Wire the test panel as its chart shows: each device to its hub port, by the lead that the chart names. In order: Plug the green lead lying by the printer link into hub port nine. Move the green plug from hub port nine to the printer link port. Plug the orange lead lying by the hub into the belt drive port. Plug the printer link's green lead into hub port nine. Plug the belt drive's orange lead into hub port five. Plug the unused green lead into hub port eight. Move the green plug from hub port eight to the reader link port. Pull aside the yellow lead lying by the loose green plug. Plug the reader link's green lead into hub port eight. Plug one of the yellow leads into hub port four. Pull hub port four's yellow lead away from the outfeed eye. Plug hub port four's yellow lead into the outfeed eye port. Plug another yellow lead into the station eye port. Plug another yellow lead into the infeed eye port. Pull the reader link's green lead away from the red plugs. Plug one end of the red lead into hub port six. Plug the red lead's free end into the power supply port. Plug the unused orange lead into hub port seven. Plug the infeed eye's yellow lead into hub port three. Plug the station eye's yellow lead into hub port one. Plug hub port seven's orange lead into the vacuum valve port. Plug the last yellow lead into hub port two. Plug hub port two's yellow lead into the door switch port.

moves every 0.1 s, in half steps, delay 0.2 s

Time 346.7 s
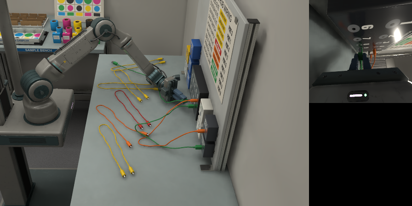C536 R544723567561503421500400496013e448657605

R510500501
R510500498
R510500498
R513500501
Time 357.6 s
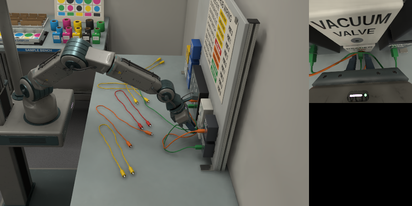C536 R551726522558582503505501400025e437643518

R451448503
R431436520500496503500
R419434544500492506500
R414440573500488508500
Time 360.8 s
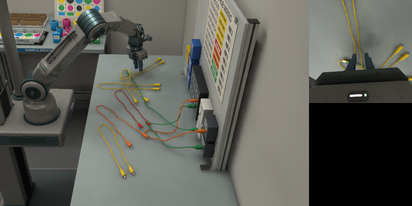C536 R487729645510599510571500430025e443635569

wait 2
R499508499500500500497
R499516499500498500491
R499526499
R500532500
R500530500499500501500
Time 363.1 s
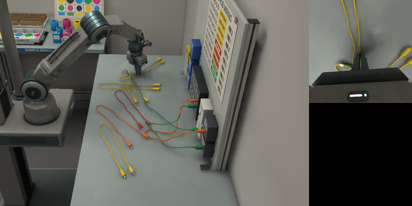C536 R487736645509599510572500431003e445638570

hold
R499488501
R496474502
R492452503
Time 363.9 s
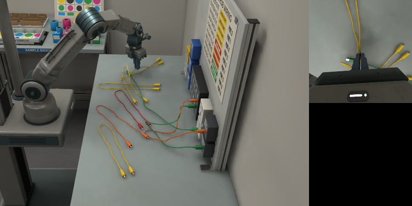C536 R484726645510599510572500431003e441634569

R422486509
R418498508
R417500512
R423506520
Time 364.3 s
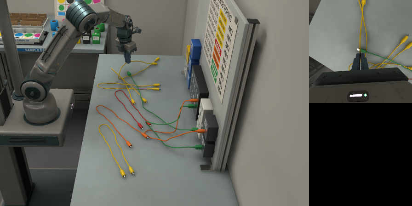C536 R470720647510599510572500431003e433627568

R434512534
R460522553
R483530567
R499538568e544538553
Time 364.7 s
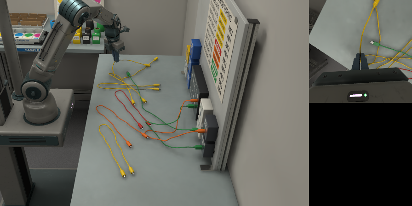C536 R455722652510599509572500431003e426623571

R504542559
R505544544
R505544530
R503536517
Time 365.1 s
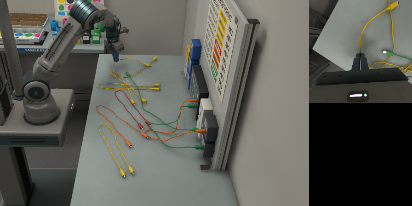C536 R455730665509599509572500431003e433630582

R503522508501500499521
R503510503
hold
hold
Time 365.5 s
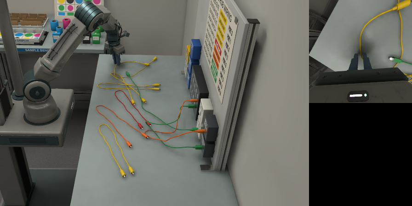C536 R456736668510599510572500431024e436634587

R500498500
R500488500
R500474500
R500458500
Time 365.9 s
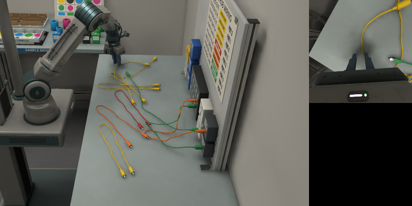C536 R456736668510599510572500431024e436635588

R499452499
R499458499
R501470499
hold
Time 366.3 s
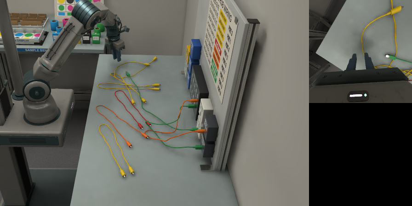C536 R456728668510599510572500431024e434632586

R500494500
hold
hold
hold
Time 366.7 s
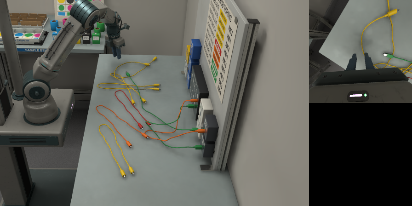C536 R456725668510599510572500431024e433631584

R500488500500498500500
R503474497504492498500
R510462487508476494500e493484458
R518462470514458491503e494482434
R527470457518444490500e501484412
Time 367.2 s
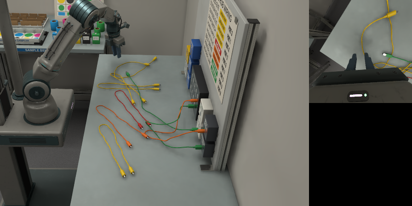C536 R456723668510599511574500432024e432630583

R531480450524436490500e513496399
R533492448525434491500e536518387
R534500447527432495500
R534504447527432498500
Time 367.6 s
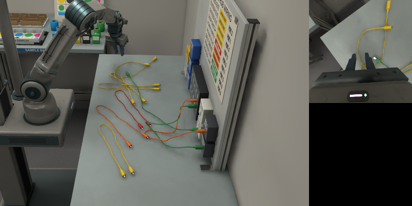C536 R460716661510596527593500463027e432627567

R534510447528432499503
R530522451526436502500
R526532458523442505500
R518542473517456505500
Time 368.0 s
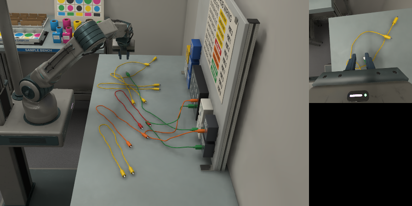C536 R467717650495589546600500510030e446640542

R510546484513470504500
R503538494506484503500
R500524497501492501500
R500510500
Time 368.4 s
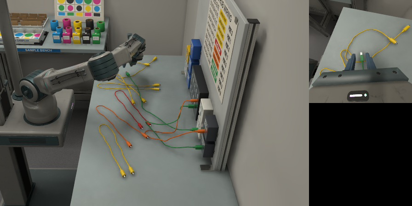C536 R472725644477582552591500541030e458662530

R500504500
R500502500
hold
hold
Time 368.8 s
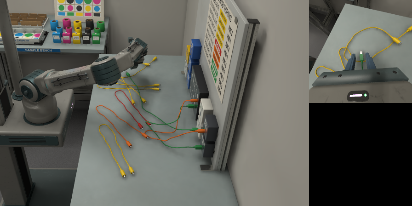C536 R472728643474581552590500544030e460665530

hold
R500512500500502500500e504510498
R501526501500502500497
R501536501
R501534501
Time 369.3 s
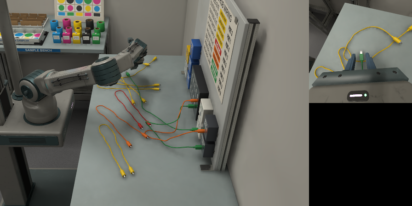C536 R472730643475581552590500543029e460666530

R500528500
R500520500
R500512500
R500506500499502499473
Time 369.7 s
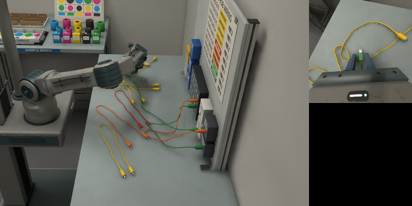C536 R472736644475581552590500543027e462669531

hold
R500500500500500500500
hold
R501498499
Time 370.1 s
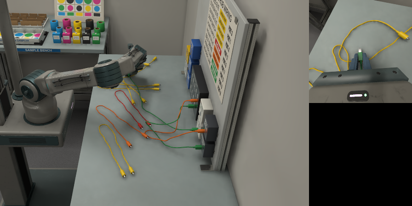C536 R472737644475582552590500543013e462669531

R500490500
R500476500500502500500
R500454500500506500500
R501430499501508499500
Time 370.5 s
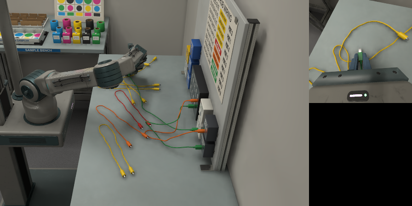C536 R472736644475582552590500543013e462669531

R503406494500512497500e467448488
R507388490497518494500e454432487
R515378476493528487500
R526382461490538479500
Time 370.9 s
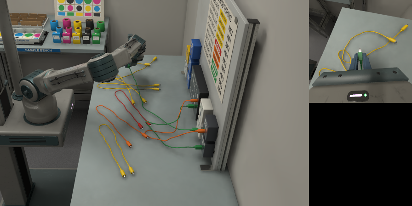C536 R472721643480582554593499536013e457661529

R537408444484548471500
R546438431478554465500
R551470424472558465500
R552490422469558465500
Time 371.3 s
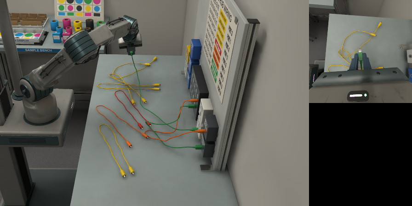C536 R479700634509587548598485509013e439639527

R553508421467558468500e392422599
R556514418468560470500e416444611
R559514415471562470500e447466602
R560514411471562467500e488486574
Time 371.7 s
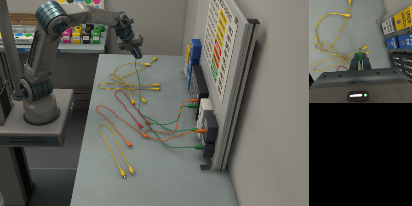C536 R489698618543588518589461476013e413619540

R563514405474560464500e528506546
R568516399475558460500e559518526
R572520392473554455500e580530515
R577522391469548451500e596544512
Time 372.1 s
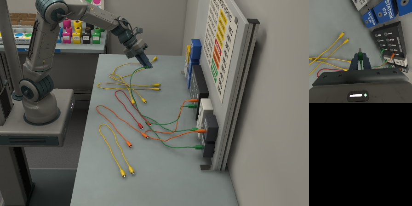C536 R502701600563575480561437452013e409615556

R581528392464540454500e612560513
R583534399459534459500e622574517
R583546416455528469500e628590522
R582556437456524477500
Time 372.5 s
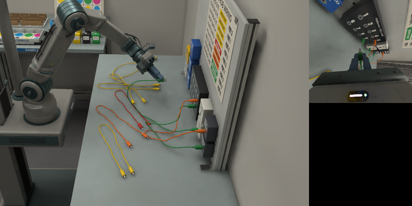C536 R517705578570546445521413455013e426623558

R574562460460518487500
R563560477466514492500
R548552490474510498500
R537544499482506499500
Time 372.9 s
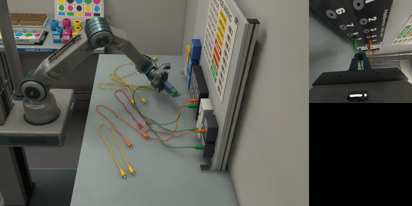C536 R533715566564518425502402478013e450641563

R523530502489502500500
R514518502492500500500
R507508501
hold
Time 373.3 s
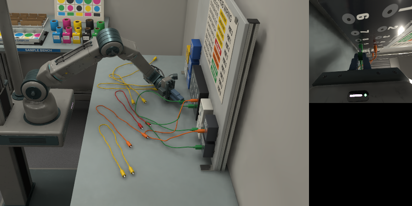C536 R540722565561508421500401490013e459655569

hold
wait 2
R506498506494500500500
R513498512489500500500
R517498514487500499500
